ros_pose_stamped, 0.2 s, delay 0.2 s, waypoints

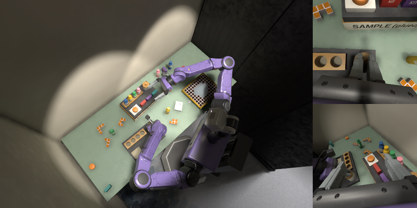R 498 -117 260, 48 75 -45, 80 -58 -11, 94. L 432 37 82, 42 -24 -88, -48 -88 0, 15. Base. Camera 264 386 1444, 14 -34 -93, -87 -48 5
right_pose: {position: {x: 0.4983, y: -0.1167, z: 0.2595}, orientation: {x: -0.771, y: -0.359, z: -0.445, w: 0.281}}
right_gripper: {position: 0.0940}
left_pose: {position: {x: 0.4322, y: 0.0374, z: 0.0817}, orientation: {x: 0.938, y: -0.239, z: 0.241, w: 0.064}}
left_gripper: {position: 0.0148}
base: {forward: 0.0000, left: 0.0000, turn_left: 0.000}

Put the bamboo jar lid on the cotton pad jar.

right_pose: {position: {x: 0.4983, y: -0.1166, z: 0.2596}, orientation: {x: -0.771, y: -0.359, z: -0.445, w: 0.281}}
left_pose: {position: {x: 0.4319, y: 0.0373, z: 0.0822}, orientation: {x: 0.940, y: -0.235, z: 0.242, w: 0.061}}
left_gripper: {position: 0.0248}
